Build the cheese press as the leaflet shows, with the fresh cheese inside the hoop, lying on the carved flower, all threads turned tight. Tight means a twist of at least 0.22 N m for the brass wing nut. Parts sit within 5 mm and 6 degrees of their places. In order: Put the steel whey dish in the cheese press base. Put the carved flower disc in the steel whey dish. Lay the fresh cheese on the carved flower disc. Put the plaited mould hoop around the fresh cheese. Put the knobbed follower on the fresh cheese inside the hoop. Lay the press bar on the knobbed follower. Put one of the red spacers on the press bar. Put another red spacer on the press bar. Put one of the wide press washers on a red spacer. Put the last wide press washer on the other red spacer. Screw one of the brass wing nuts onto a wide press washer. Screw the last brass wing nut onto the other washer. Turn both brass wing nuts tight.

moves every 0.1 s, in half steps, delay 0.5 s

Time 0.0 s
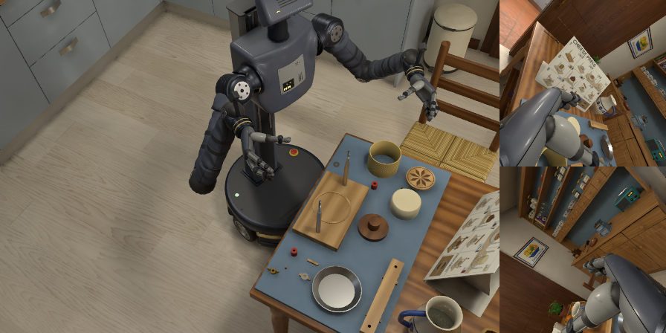C553 R499766460590499457457504410096t515488623i521606624m504606625r487607622l472604602e434839493 L618814545445505417418480553096t515512623i521394624m504394625r487393622l472396602e594865647

hold
R500494500 L500494500
R500482500e500482500 L500482500e500482500
R500466500e501468502 L500466500e498466501
R499454502e499454498 L501454502e502456499
R499450502e498448494 L501450502e506456498
R500452500e501452496 L500454500e504456499
R502458499e500458500 L499460498e500458500
R500460500e500460500 L500458500e500458500
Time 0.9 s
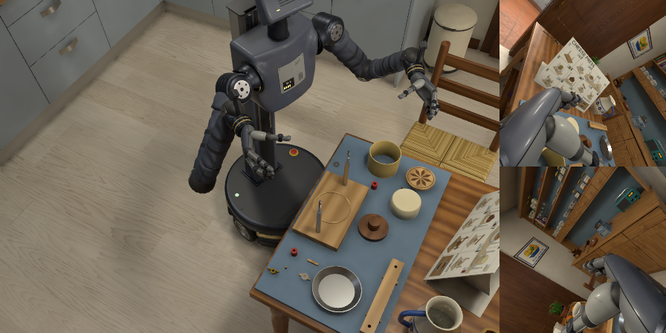C553 R499762460590499457457504410096t515488623i521606624m504606625r487607622l472604602e434834493 L618810545445505417418480553096t515512623i521394624m504394625r487393622l472396602e594861647

R500460500e500460500 L500458500e500460500
R500468500e502470506 L500468500e494464502
R500484500e501486510 L500484500e491476505
hold
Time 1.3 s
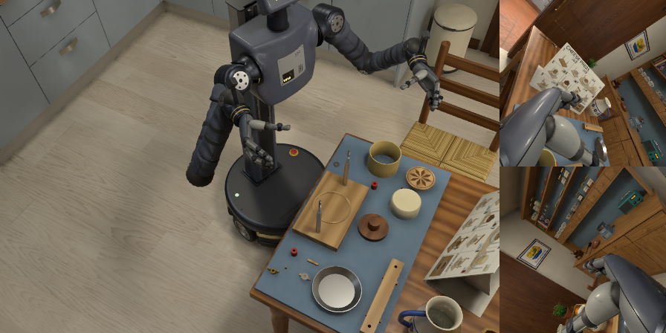C553 R499751460590499457457504410096t515488623i521606624m504606625r487607622l472604602e434823492 L618800545445505417418480553096t515512623i521394624m504394625r487393622l472396602e595851646

hold
hold
hold
hold
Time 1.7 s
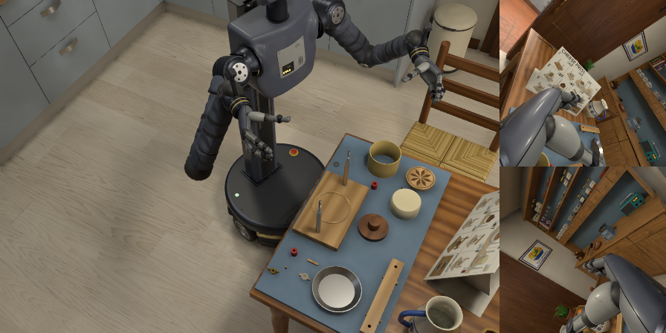C553 R499745460590500457457504410096t515488623i521606624m504606625r487607622l472604602e434817493 L618793545445505417418480553096t515512623i521394624m504394625r487393622l472396602e595845646

B496500500
B486500500
B473500500
B461500500
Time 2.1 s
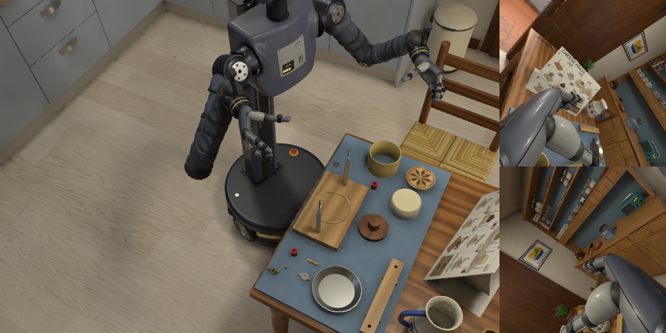C553 R499745460590499457457504410096t515488623i521606624m504606625r487607622l472604602e434817493 L618793545445505417418480553096t515512623i521394624m504394625r487393622l472396602e594844647

B451500500
B444500500
B440500501
B439500501
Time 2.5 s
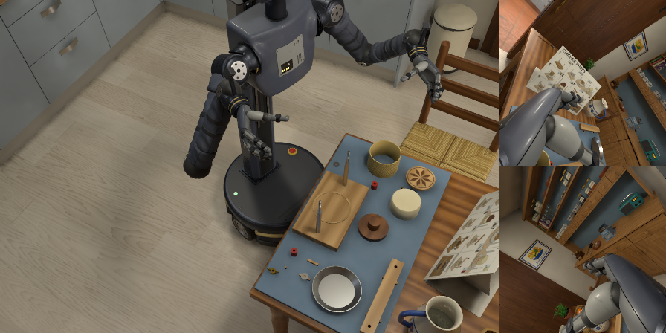C553 R496745463590500457457504410096t515488623i521606624m504606625r487607622l472604602e430817498 L615794549445505417418479553096t515512623i521394624m504394625r487393622l472396602e590844651

B440500500
B443500500
B450500500
B460500500
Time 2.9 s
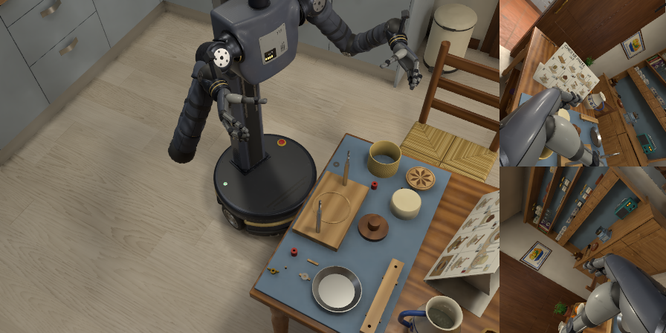C553 R480745483590499457457504410096t515488623i521606624m504606625r487607622l472604602e414817516 L599793568445505417418480553096t515512623i521394624m504394625r487393622l472396602e574844670

B471500500
B483500500
hold
B501500495
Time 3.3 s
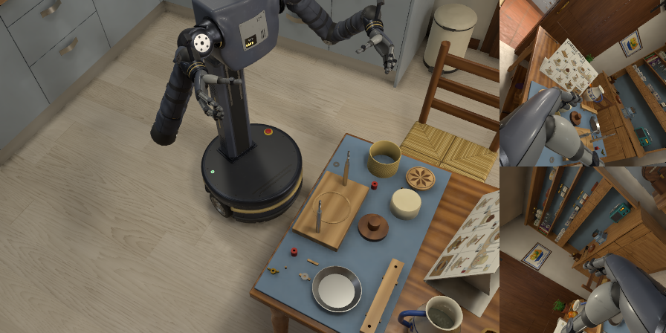C553 R463744502590499457457504410096t515488623i521606624m504606625r487607622l472604602e398817535 L582792588445505417418480553096t515512623i521394624m504394625r487393622l472396602e558844689

B505500488
B507500481
B508500475
R496500499 B510500468
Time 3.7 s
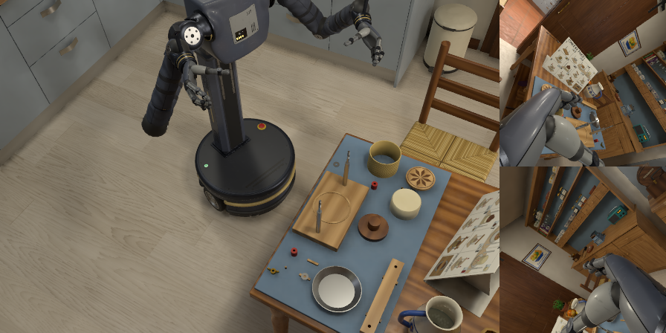C553 R457744509590499457457504410096t515488623i521606624m504606625r487607622l472604602e393817541 L576793594445505417418480553096t515512623i521394624m504394625r487393622l472396602e552844695

L499500498 B512499462
B514499456
B516499451
L498500499 B518499446
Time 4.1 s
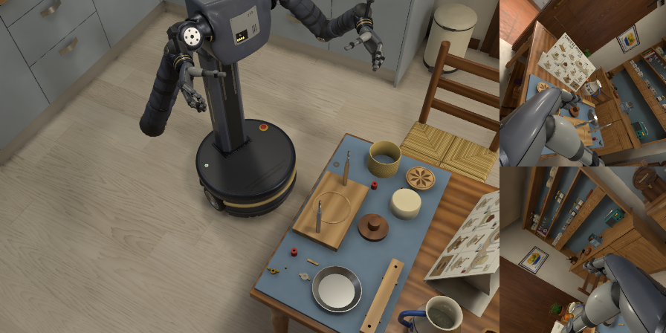C553 R452745506588499452452504412096t515488623i521606624m504606625r487607622l472604602e388817543 L575793585441505420421480557096t515512623i521394624m504394625r487393622l472396602e556844688

B520499441
R498500501 B521499436
B522499432
B523498428
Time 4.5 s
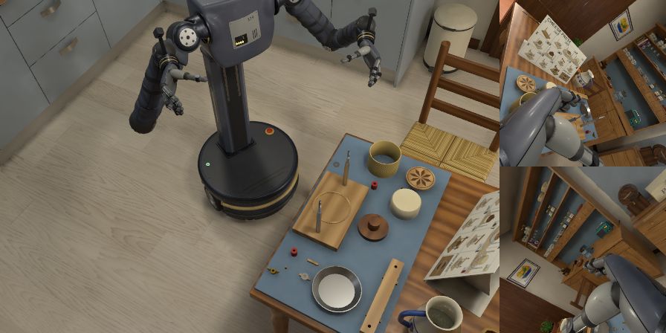C553 R435745503581499441441504419096t515488623i521606624m504606625r487607622l472604602e377817548 L568793564430505428429480568096t515512623i521394624m504394625r487393622l472396602e563844669

B525498425
B525498424
B526498422
B526498420
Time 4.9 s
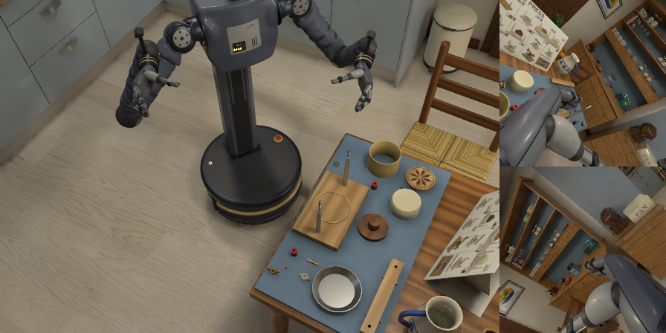C553 R414745501570499428428504430096t515488623i521606624m504606625r487607622l472604602e367817554 L555793540419505441442480579096t515512623i521394624m504394625r487393622l472396602e567844648

L498498501 B527498419
B527498418
R498500501 B527498418
B526498419
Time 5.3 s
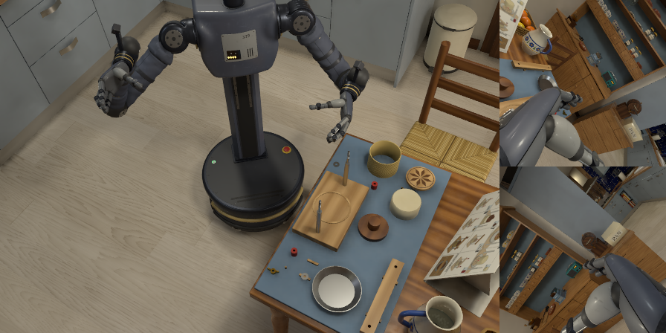C553 R385745506551500414414504449096t515488623i521606624m504606625r487607622l472604602e351817568 L531793510408505462462480590096t515512623i521394624m504394625r487393622l472396602e568844613

B526498420
B526498421
B525498424
B524498427
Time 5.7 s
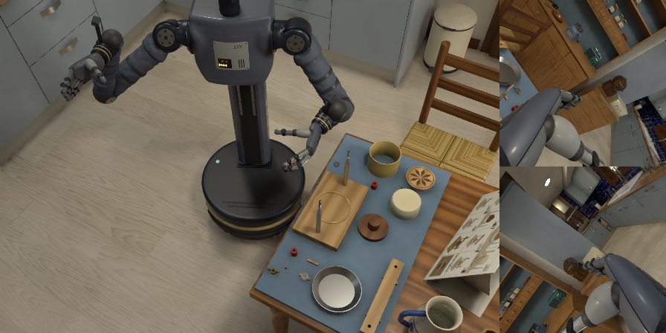C553 R352745520524500403403504476096t515488623i521606624m504606625r487607622l472604602e337817592 L493793482401505490489480597096t515512623i521394624m504394625r487393622l472396602e556844566

B523498431
B521498435
B520498439
L502500501 B519498444
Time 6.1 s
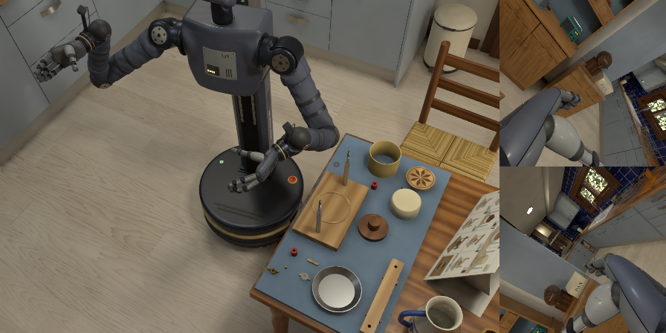C553 R331745537503499400400504497096t515488623i521606624m504606625r487607622l472604602e332817607 L461793470401505511510480597096t515512623i521394624m504394625r487393622l472396602e543844541

B517498449
R501500498 B515498454
B513499460
B511499467
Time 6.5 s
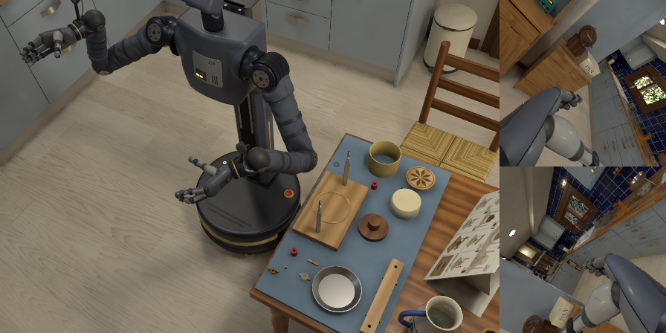C553 R314745557481500402402504518096t515488623i521606624m504606625r487607622l472604602e330817627 L426793464405505532531480593096t515512623i521394624m504394625r487393622l472396602e521844516

B509499472
B507499477
L502500499 B505499483
R501498498 L504498499 B502499490
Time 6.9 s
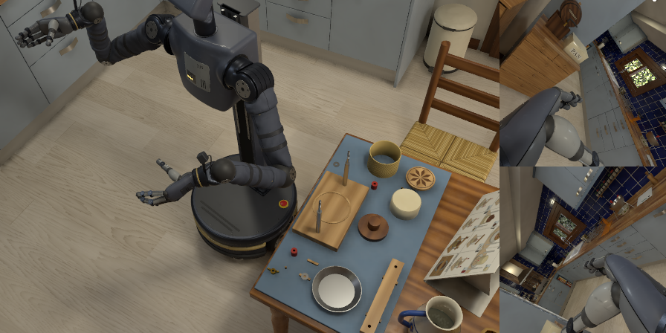C553 R304745576465499406406504535096t515488623i521606624m504606625r487607622l472604602e332817643 L399793465412505548546480587096t515512623i521394624m504394625r487393622l472396602e498844498

B501499497
B501499503
B502499509
B503499516
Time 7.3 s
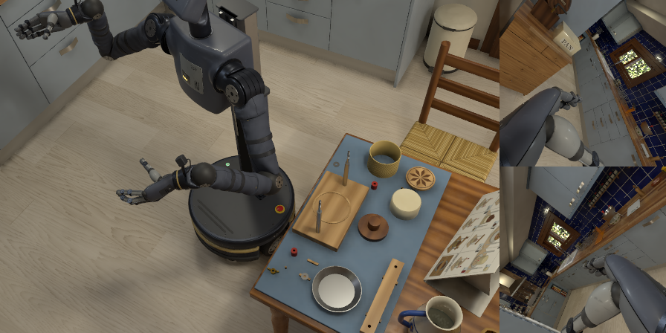C553 R300745584459499409409504541096t515488623i521606624m504606625r487607622l472604602e333817649 L388793466416505554552480583096t515512623i521394624m504394625r487393622l472396602e489844493

B504499523
L502502499 B505499530
R501500498 B507499535
L502500499 B508499541
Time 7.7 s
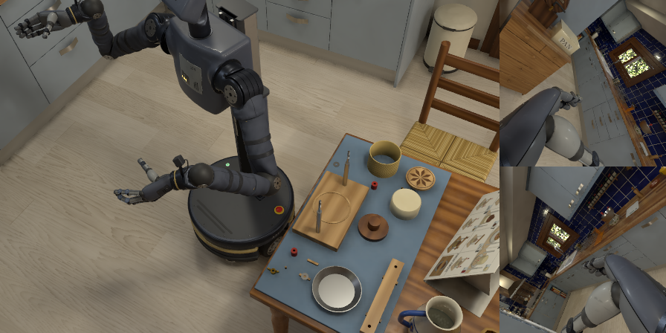C553 R300744582459499409409504541096t515488623i521606624m504606625r487607622l472604602e332817648 L388793466415505553551480583096t515512623i521394624m504394625r487393622l472396602e489844492

L499500498 B509499547
L501500498 B510499552
B511500557
B512500563
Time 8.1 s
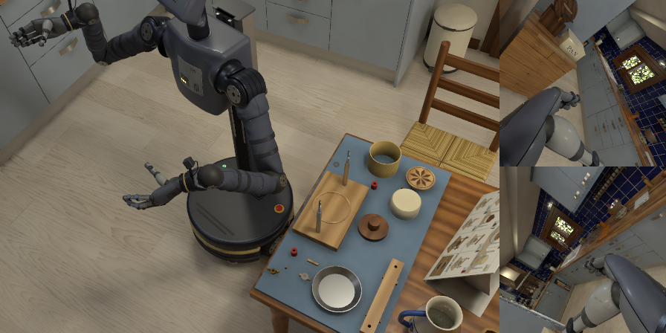C553 R300744568467499406406504533096t515488623i521606624m504606625r487607622l472604602e326817637 L397793460411505546544480587096t515512623i521394624m504394625r487393622l472396602e496844495

R501500498 B513500568
B514500572
L502500499 B515500576
B515500580
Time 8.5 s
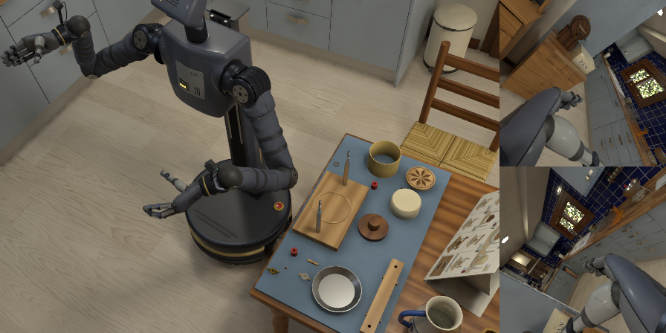C553 R301745544481499402402504519096t515488623i521606624m504606625r487607622l472604602e318817615 L414793450406505533531480593096t515512623i521394624m504394625r487393622l472396602e507844499

R502498499 B516501584
B516501586
B517501588
R502500499 B517501589
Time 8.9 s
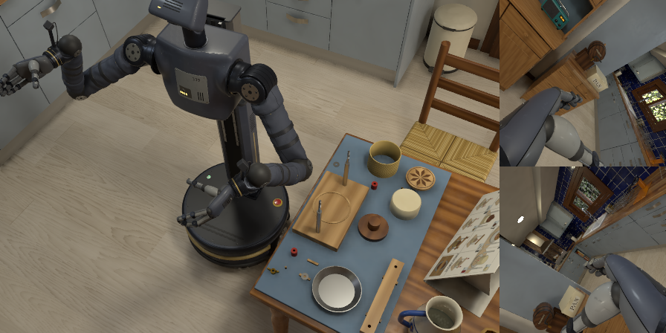C553 R310745511501499400400504499096t515488623i521606624m504606625r487607622l472604602e311817584 L439793442401505513512480597096t515512623i521394624m504394625r487393622l472396602e520844508

B517501591
B518501592
B518501592
B518501592
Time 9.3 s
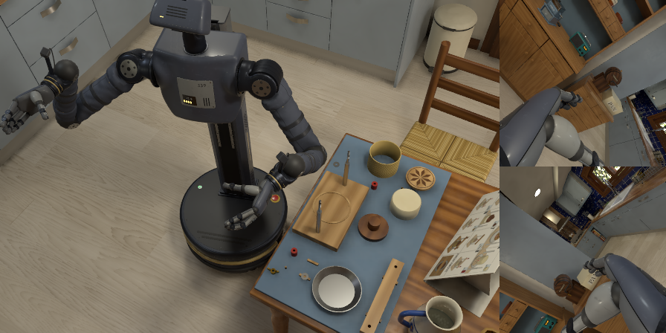C553 R329745475525499403403504475096t515488623i521606624m504606625r487607622l472604602e312817547 L470793439401505489488480597096t515512623i521394624m504394625r487393622l472396602e533843523

B517501591
B517501590
B517501588
B517501585
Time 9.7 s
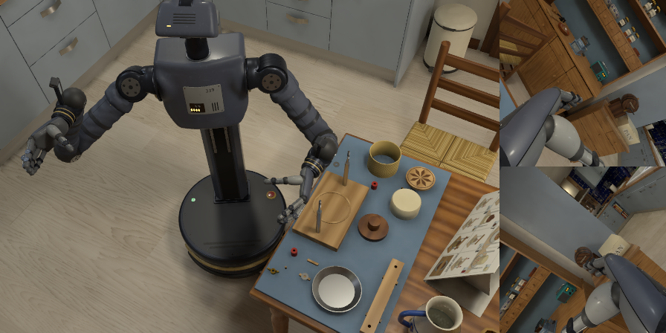C553 R358745442549499413413504451096t515488623i521606624m504606625r487607622l472604602e323817507 L504793444407505464464480591096t515512623i521394624m504394625r487393622l472396602e543843541

B516501583
B516501581
B515501577
B514501573
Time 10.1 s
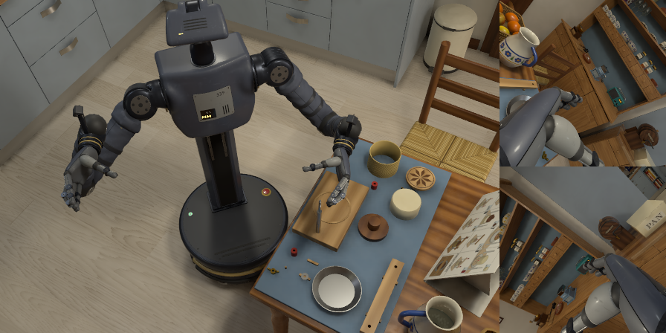C553 R393745418569499428428504431096t515488623i521606624m504606625r487607622l472604602e344817473 L534793457419505442442480579096t515512623i521394624m504394625r487393622l472396602e547843561

B513501568
R496500501 B513501563
B512501558
B511501553
